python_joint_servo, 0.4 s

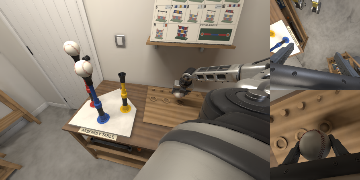R joints 80 109 -108 98 -108 52 60, 245 -638 130, 14 -28 -95, -88 -47 0, 72. L joints 160 40 -112 100 -35 107 -122, 292 177 570, 0 0 -100, 0 100 0, 110. Torso joints 483. Base. Head -43 40. Camera 102 -58 585, 56 -52 -64, -68 -73 0
right.servo_j([1.392, 1.905, -1.888, 1.710, -1.892, 0.902, 1.056])
right.gripper.move(0.072)
left.servo_j([2.787, 0.704, -1.957, 1.751, -0.613, 1.872, -2.126])
left.gripper.move(0.110)
torso.move(0.483)
base.move(0.000, 0.000, 0.000)
head.move(-0.751, 0.699)

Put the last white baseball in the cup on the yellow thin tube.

right.servo_j([1.385, 1.935, -1.686, 2.000, -1.926, 1.115, 1.078])
right.gripper.move(0.062)
head.move(-0.749, 0.699)
